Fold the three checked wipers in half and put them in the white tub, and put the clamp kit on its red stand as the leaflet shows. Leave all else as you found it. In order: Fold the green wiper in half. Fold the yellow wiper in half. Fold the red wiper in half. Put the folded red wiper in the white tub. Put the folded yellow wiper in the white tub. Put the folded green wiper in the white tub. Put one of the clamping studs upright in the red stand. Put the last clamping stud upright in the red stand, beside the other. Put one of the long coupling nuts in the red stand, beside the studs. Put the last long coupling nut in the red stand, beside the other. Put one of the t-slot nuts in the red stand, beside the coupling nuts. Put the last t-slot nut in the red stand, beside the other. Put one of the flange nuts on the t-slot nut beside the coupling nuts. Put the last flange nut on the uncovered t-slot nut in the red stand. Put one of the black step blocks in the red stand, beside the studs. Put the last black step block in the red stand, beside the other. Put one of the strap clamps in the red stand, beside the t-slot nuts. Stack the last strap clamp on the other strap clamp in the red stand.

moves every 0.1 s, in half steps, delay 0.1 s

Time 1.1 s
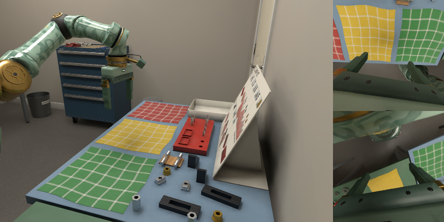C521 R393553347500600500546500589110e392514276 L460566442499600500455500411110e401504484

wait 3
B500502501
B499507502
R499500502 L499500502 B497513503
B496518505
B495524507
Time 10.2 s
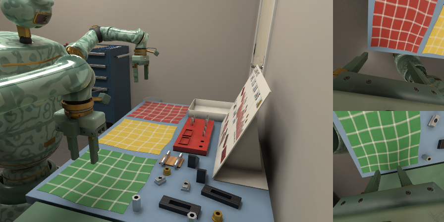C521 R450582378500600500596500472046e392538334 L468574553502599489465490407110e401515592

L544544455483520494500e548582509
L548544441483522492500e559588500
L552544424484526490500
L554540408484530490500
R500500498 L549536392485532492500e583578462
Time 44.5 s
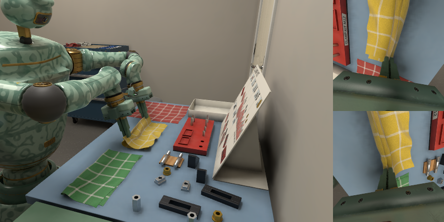C521 R465599443529595491592470474002e430544378 L478600488529595491409530527002e454545564

R479516505499500492500e500494502 L481516507497500492500
R480516505497500494500e503494506 L480516505497500492500
R482512505497500494500e503492508 L482514505497500492500
R484512504e503492506 L484512504
R486510504e501492504 L484510504
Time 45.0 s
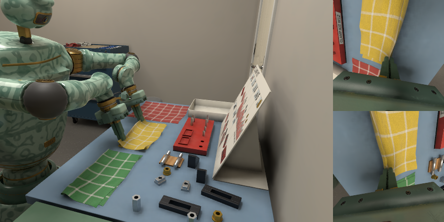C521 R460603445535593490589463474002e430542379 L473604489535593489411537526002e451548567

R486510502 L484510504
R488508502 L488508504
R490508501
L498502500
hold
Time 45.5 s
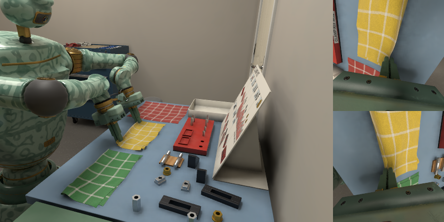C521 R457605446535593490589463474002e430541380 L470606490535593489411537526002e450549568

hold
hold
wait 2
R500498500500500498510 L498496500502498498510
R498496500500500498514 L498494500502498498514
R496494501 L498494500
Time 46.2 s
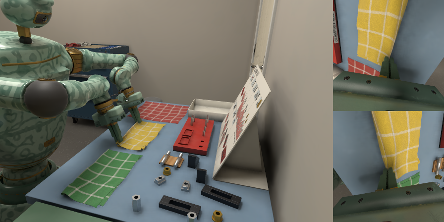C521 R458605446535593490589463474012e430542380 L470606490536593489411537526005e450549568

R496492501500500500508 L498492500500500500508
R498490500 L496490501
R498488500500500498504 L496488501500500500505
R498484500500500502500 L498484502502500502500
R498480502501500506505 L498480502503500506504
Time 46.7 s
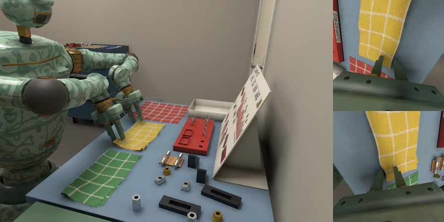C521 R457603446536593490589462474028e430540380 L470604490536593490411537526029e450548568

R500476500503502510500 L500476500503500510500
R502472500503502510506 L502474498503500510507
R506472497504500512500 L506472497504500514500
R510472497504500516507 L510472497505500518506
R515474494505500518500 L515474494505500518500
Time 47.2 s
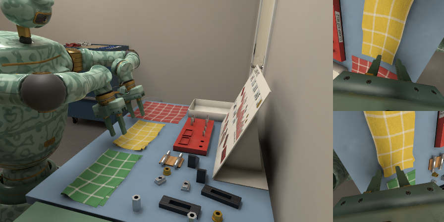C521 R458597446528596492592471473039e430537378 L471598490528596493408529527040e452544566

R521476493506500517500 L521478493505500518500
R527482492507500519500 L525482492505500520500
R529490490507500521500 L529488492507500521500
R531494490507500521500 L531494492507500521500
R529498490507500519500 L531498490505500520500
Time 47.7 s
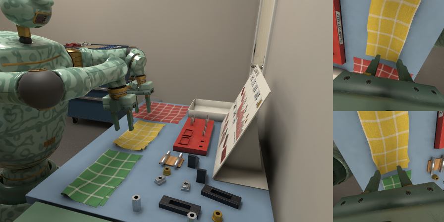C521 R464592444510599497595489472046e429536378 L477592488510599497404510528046e456540560

R518498495504500514500 L519498493504500512500
R506498499
L498498500500500500500
hold
B500501500
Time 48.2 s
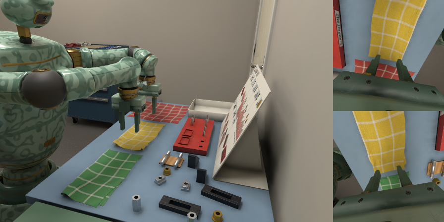C521 R468591442500600500596500472046e430536380 L481592487500600500404500528046e459539556

B500506500
B500514500
L499500504 B500524500
B500534500
B500543500
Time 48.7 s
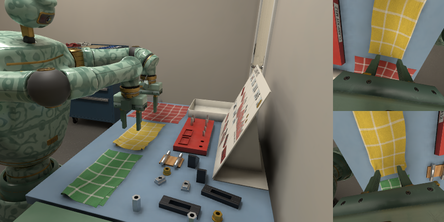C521 R469591448500600500596500472046e432536385 L482592492500600500404500528046e460539561

B500550500
B500555500
B500558500
B499560500
B499559500
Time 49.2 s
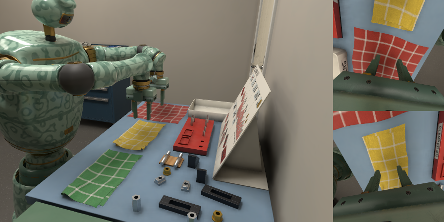C521 R477591473500600500596500472046e439536411 L490592518500600500404500528046e468539587

B500556501
B500551501
B500545500
B500537500
B500528500
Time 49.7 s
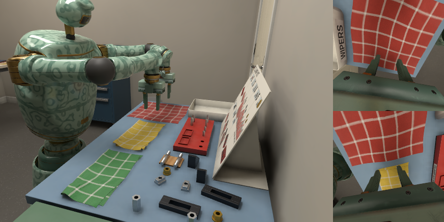C521 R485592501500600500596500472046e447536438 L498592546500600500404500528046e476539615

B500517500
hold
hold
R498502498 L498502498
R499522504 L501522504
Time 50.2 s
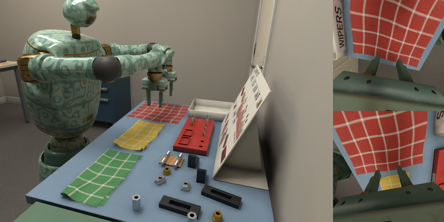C521 R487591509500600500596500472046e450536446 L500592553500600500404500528046e478539622

R499544508 L503542508
R499550506 L505550507
R499546504 L503546506
R499536504 L501536506
R499528504 L501526504
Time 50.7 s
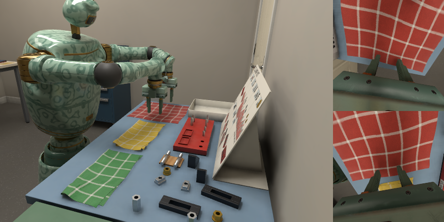C521 R487601510500600500596500472046e450542447 L501602554500600500404500528046e478545623

R498514502 L500514502
R498504500
hold
hold
hold
R500500500 L500502500
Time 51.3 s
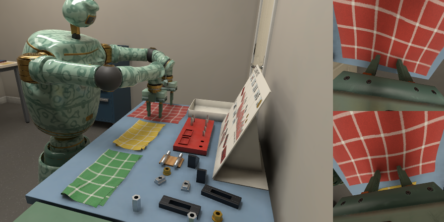C521 R487605510500600500596500472046e450545447 L501606555500600500404500528046e477547623

R500502500 L498504500
R498504500 L498504500
R498506500 L498504500
R500506500 L500504500
R500504500 L500506500
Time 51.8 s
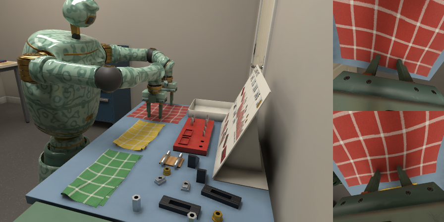C521 R487606510500600500596500472046e450545447 L501607555500600500404500528046e477547623

R500506500 L500506500
L500506500
hold
R500504500
hold
R500504500500500500494 L500506500500500500494
L500504500
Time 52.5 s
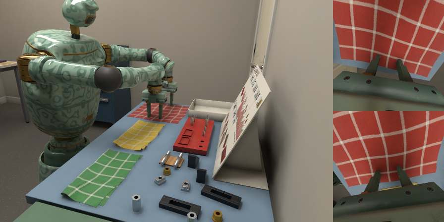C521 R487606510500600500596500472046e450545448 L501608555500600500404500528046e477548623

L500504500
R500506500
R500504500500500500494 L500504500500500500494
hold
R500506498500500500494 L500506500500500500494
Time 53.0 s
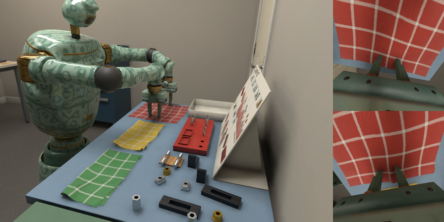C521 R487606510500600500596500472035e450545448 L501608555500600501404499528035e477548623

hold
R500504500500500500495 L500504500498500500495
hold
R500506500500500500494 L500506500500500498494
hold
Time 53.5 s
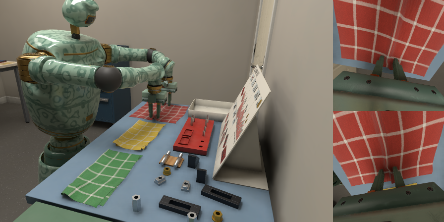C521 R487606510500600500596500472020e450545447 L501608555500600500404500528020e477548623

R500504498500500500494 L500506500500500500494
hold
R502506498500500500495 L502504500500500500495
hold
R500506498498500500496 L502504500500500500496
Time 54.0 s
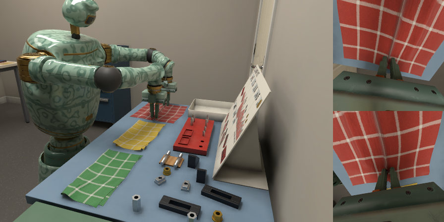C521 R487606510500600501596500472011e450545447 L501608555500600500404500528011e477548623

hold
L500506502
R500504498
hold
R500506498 L500504500
hold
hold
L500506500
hold
hold
hold
hold
R500504498
hold
hold
R500506498 L500504502
hold
hold
L500506500
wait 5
R500504498
hold
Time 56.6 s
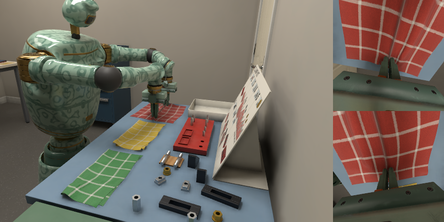C521 R487606510500600500596500472004e450545448 L501608555500600500404500528005e477548623

R500506500 L500504500
hold
hold
L500506500
R500504498
hold
hold
R500506498
hold
hold
hold
hold
hold
L500504500
hold
R500504498
L500506500
hold
R500506498
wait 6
L500504500
hold
R500504498
hold
hold
hold
hold
hold
R500500500500500500500 L500500500
hold
R500500500500500500495 L500500500500500500495
hold
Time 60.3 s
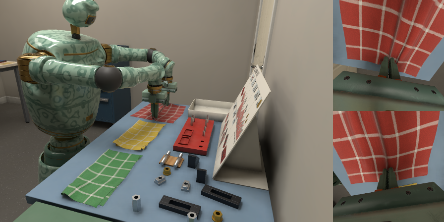C521 R487606510500600500596500472004e450545448 L501607555500600500404500528004e477548623

R500500500500500500506 L500500500500500500507
hold
R498500500500500500495 L500500500500500500495
hold
hold
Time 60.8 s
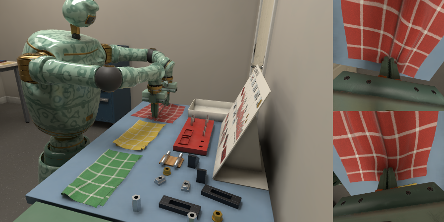C521 R487606510500600500596500472002e450545448 L501607555500600500404500527002e477547623

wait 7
R498502498 L498502500
L498502498500502500500
hold
hold
R500488498 L500490500
R502476500 L500476502
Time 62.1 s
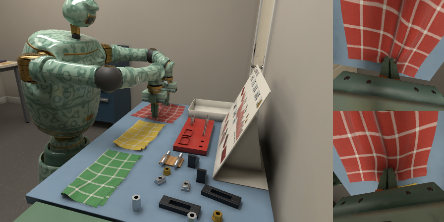C521 R487606510500600500596500472002e450545447 L501607555500600501404500528002e477548623

R502466500500502500500 L502466502
R502464500 L500464500
R502464500 L500464500
R502464500 L502464500
R504462499 L502462500498500500500
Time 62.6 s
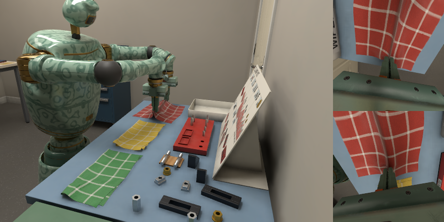C521 R488598510500600500596500472002e450540447 L502599555500600500404500528002e478543623

R506462497 L504462499
R510462497 L508462499
R512462496 L510464497
R514462496 L514462496
R516462496 L514462496
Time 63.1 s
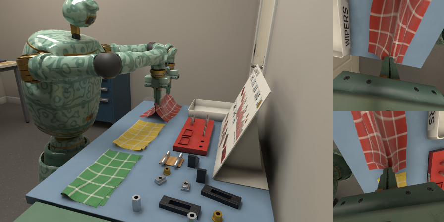C521 R491587510500600500596500472002e450533448 L504589554499600499404500528002e478538623

R518462496498500500500 L516462496
R516462496 L516462496
R518464496 L518464496
R519468493 L519468493
R523474493 L523476493
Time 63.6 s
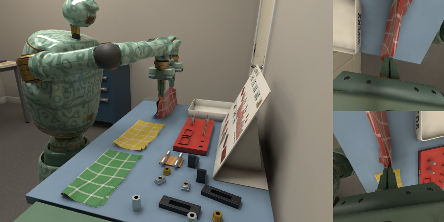C521 R496578508500600500596500472002e450527451 L509579553499600499404500528002e479533620

R527482492 L527482492502500498500
R531488492 L529486492
R533490489 L531490492
R533490489 L533490491
R529492490 L529492490
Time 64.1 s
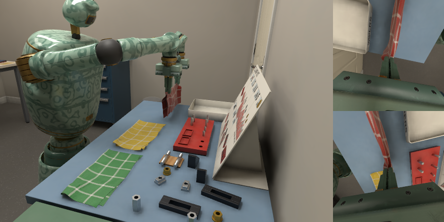C521 R504574506499600500596501472002e450524456 L517575551500600500404500528002e481530614

R517494494 L517494494
hold
hold
hold
hold
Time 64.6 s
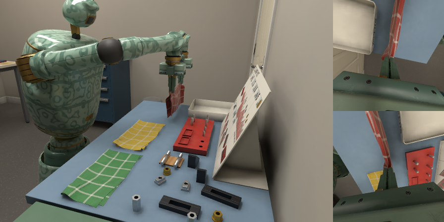C521 R507573505499600500596500472002e451523459 L520574549500600500404500528002e482530611

hold
hold
hold
hold
hold
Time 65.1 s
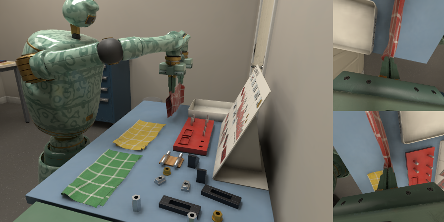C521 R507573505499600500596500472002e451523459 L520574549500600500404500528002e482530611

hold
hold
hold
hold
hold
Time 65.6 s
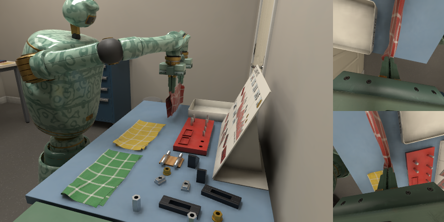C521 R507573505499600500596500472002e451523459 L520574549500600500404500528002e482530611

R494516503499500494500 L494514501497500496500
R488530504499500490500 L490530501497500492500
R482534504499500490500 L484534502497500490500
R480530505499500492500 L480528505497500492500
R475526506499500492500e498524472 L475524508497500492500
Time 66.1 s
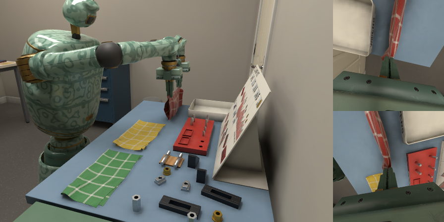C521 R505579506506600499596494472002e450526455 L517580550506600498404506528002e481534614

R471526508499500492500 L473526508499500492500
R469526508497500490500 L471526508499500490500
R469528508497500490500 L469526508497500490500
R467528511497500490500 L467526511496500488500
R467528509497500490500 L467528509496500488500
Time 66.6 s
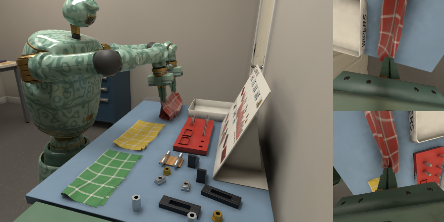C521 R497587508515599496595485472002e450531448 L510587552514599495405515528002e478538622

R469526508497500490500 L471526508497500490500
R471524508497500490500 L471524508497500492500
R473524508497500492500 L473522508497500492500
R475522508497500492500 L475522508497500490500
R477522507497500492500 L477522507497500490500
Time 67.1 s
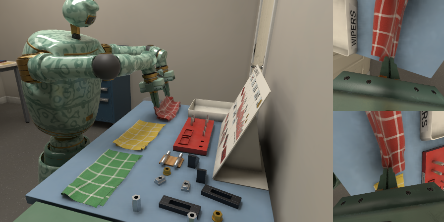C521 R490594510523597494593476472002e450535446 L503594554523597493407524527002e474543628

R477520507497500490500 L477522507499500492500
R477520505497500490500 L477518505499500492500
R478518505499500492500 L478518505497500492500
R478518505499500494500 L481518507497500492500
R478516505497500492500 L481516507499500492500
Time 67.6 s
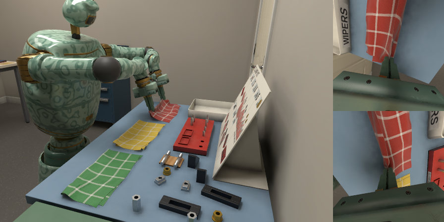C521 R484599512531595492591468473002e450537446 L497600556530595490409532527002e471546633

R480514505497500492500 L480514505499500492500
R482512504497500492500 L482514504497500492500
R484512504 L484512504
R485512506 L484510504
R486510504 L484510504
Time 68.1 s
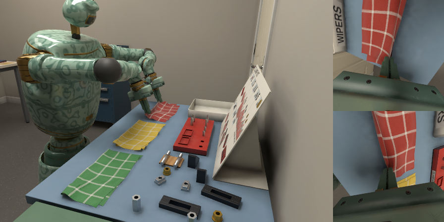C521 R480603513536593490589462474002e450538447 L492604557536593489411537526002e469549636

R488508502 L488508504
R492504501 L492504503
L496502501
hold
hold
hold
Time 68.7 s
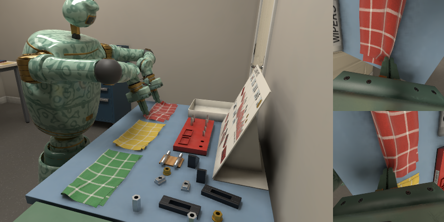C521 R478605514536593490589463474002e450539448 L490606558535593489411537526002e468550636

hold
R498498500500500500510 L498498500500498500510
R498496500500500500514 L498496500502498500514
R496496501 L498494502
R496494501500500500508 L496494503500500498522
R496492501 L496492501
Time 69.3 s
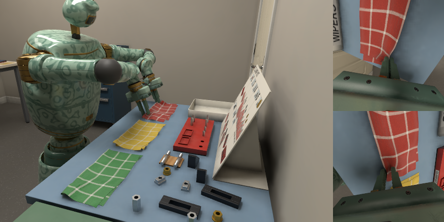C521 R477604514536593490589463474024e450539448 L490605558536593490411537526002e468550636

R496490501500500500504 L498490500500500500526
R498486500501500504500 L498486500503500504500
R498480500501500508505 L496482501503500508505
R498474498503500508500 L496476501503500510500
R497470496503500510506 L498470500503500510506
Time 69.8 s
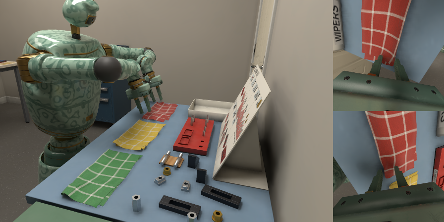C521 R477600514532594490590466473033e450537447 L489601558533594491410534526033e469548636

R495468495504500512500 L500466500504500512500
R497464490504500516507 L500464500504500516507
R496464482504500518500 L499466496504500518500
R494466473506500517500 L499468494504498518500
R492470461504500512500 L500476488502486512500
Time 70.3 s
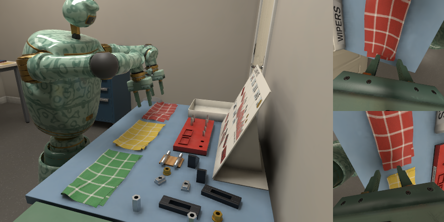C521 R476591511520598494594479472046e449533443 L490593558520598494406521527046e471542633

R493474449501500506500 L502482484499474506500
R491480439501500504500e472494443 L501490480499470504500
R488484431501500504500e467500438 L499494478499468504500
R488486429501500504500 L499496476499468504500
R488484431501500504500 L499496476499468504500
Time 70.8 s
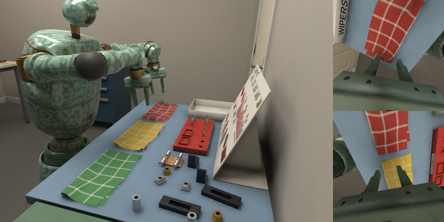C521 R474586495514599496595485472046e442531430 L490589553515599498401515503046e475537627

R490482431501502504500 L501494476498468502500
R488482429501502504500 L499494476498468502500
R488484431501500504500 L499496476497468505500
R488484431501500504500 L499496476497468505500
R490484431501500504500 L499494476498468502500
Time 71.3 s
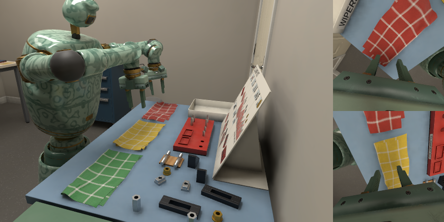C521 R471582476511599497595489472046e430529415 L490588546512599500404511473046e479533619

R488484429501500504500 L499494476498468502500
R488484429501500504500 L499496476497468505500
R488484431501500504500 L501496476497468505500
R490484431 L501494476499468504500
R490484431501500504500 L498494474498468502500
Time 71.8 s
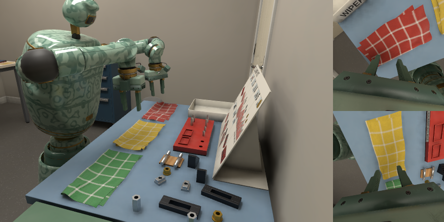C521 R468578457508600498596492472046e417527404 L490587540508600502417508445046e482529612

R490482431 L498494474498468502500
R488484431501500504500 L499496476497470505500
R488482429 L499496476497468505500
R490484431501500504500 L499494476498468502500
R490484429 L499494476498468502500
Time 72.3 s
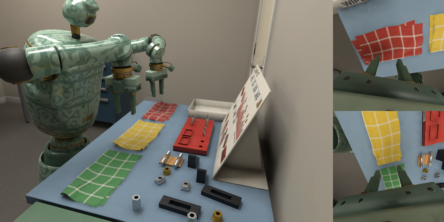C521 R466573438505600500596495472046e404526398 L490586533505600502436505423046e483526605

R490484429499500504500 L501496476497468505500
R488484431499500504500 L499496476497470505500
R490482431 L499494476498468502500
R488484429501500504500 L498494474498468502500
R489484435 L499494476496470503500
